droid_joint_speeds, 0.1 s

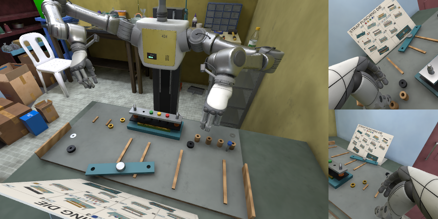R joints 107 86 -103 119 -92 34 -124, 552 -190 152, 0 34 -94, 98 16 6, 31, tips 15 27 134, 26 75 135, 7 74 136, -11 43 71. L joints 51 77 -40 119 66 -71 46, 641 345 121, 0 -1 -100, -99 15 0, 23, tips 15 -31 134, 25 -70 135, 7 -70 135, -11 -43 71. Torso joints 616. Base. Camera 1085 298 517, -75 -20 -63, -27 96 2

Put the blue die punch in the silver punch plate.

[0.00, 0.00, 0.00, 0.00, 0.00, 0.00, 0.00, 0.70, 0.000, 0.000, 0.000, 0.000, 0.000, 0.000, 0.000, 0.000, 0.000, 0.000, 0.000, 0.000, -0.22, 0.15, 0.04, -0.33, -0.04, 0.19, -0.11, 0.77, 0.000, 0.000, 0.000, 0.000, 0.000, 0.000, 0.000, 0.000, 0.000, 0.000, 0.000, 0.000, 0.000, 0.000, 0.000, 0.00]
